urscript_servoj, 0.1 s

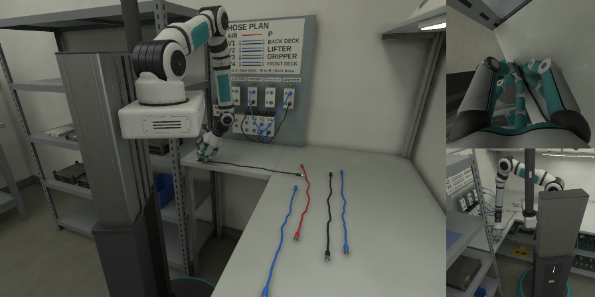R joints -65 62 106 64 36 19, 125 443 29, -51 14 -85, 81 -24 -53, 25, tips 0 -21 145, 19 -6 145, 12 16 145, -12 17 145, -18 -6 145. Torso joints 895. Base. Camera 224 -713 530, 1 93 -37, 100 -2 -2
servoj([-1.1260, 1.0875, 1.8578, 1.1237, 0.6211, 0.3387])
rq_move(214)
set_thumb([0.000, -0.021, 0.145])
set_index([0.019, -0.006, 0.145])
set_middle([0.012, 0.016, 0.145])
set_ring([-0.012, 0.017, 0.145])
set_little([-0.018, -0.006, 0.145])
set_torso([0.895])
set_base([0.000, 0.000, 0.0000])

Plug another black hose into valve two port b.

servoj([-1.1225, 1.0936, 1.8536, 1.1224, 0.6209, 0.3364])
rq_move(220)
set_thumb([0.000, -0.018, 0.147])
set_index([0.017, -0.005, 0.147])
set_middle([0.011, 0.015, 0.146])
set_ring([-0.011, 0.015, 0.147])
set_little([-0.016, -0.005, 0.147])
set_base([0.000, 0.000, -0.0002])
